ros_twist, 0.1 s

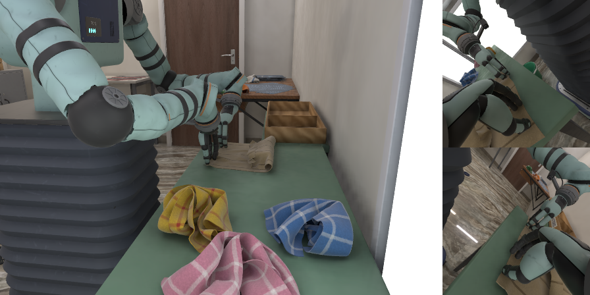R 325 41 13, 0 2 -100, 10 99 2, 22, tips 13 23 104, 18 57 105, 3 57 105. L 344 193 13, -1 -1 -100, 5 100 -1, 25, tips 13 -21 105, 18 -58 105, 4 -58 105. Base. Camera 482 -786 297, -14 95 -29, 99 14 -1

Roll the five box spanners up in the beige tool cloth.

right_twist: {linear: {x: 0.009, y: 0.008, z: -0.001}, angular: {x: 0.00, y: 0.00, z: 0.00}}
right_gripper: {position: 0.018}
right_thumb: {thumb_x: -0.002, thumb_y: 0.051, thumb_z: -0.007}
right_index: {index_x: 0.000, index_y: 0.000, index_z: 0.000}
right_middle: {middle_x: 0.000, middle_y: 0.000, middle_z: 0.000}
left_twist: {linear: {x: 0.000, y: 0.000, z: 0.000}, angular: {x: 0.00, y: 0.00, z: 0.00}}
left_gripper: {position: 0.000}
left_thumb: {thumb_x: 0.012, thumb_y: -0.093, thumb_z: -0.031}
left_index: {index_x: 0.000, index_y: 0.057, index_z: -0.013}
left_middle: {middle_x: 0.001, middle_y: 0.034, middle_z: -0.010}
cmd_vel: {linear: {x: 0.000, y: 0.000}, angular: {z: 0.00}}
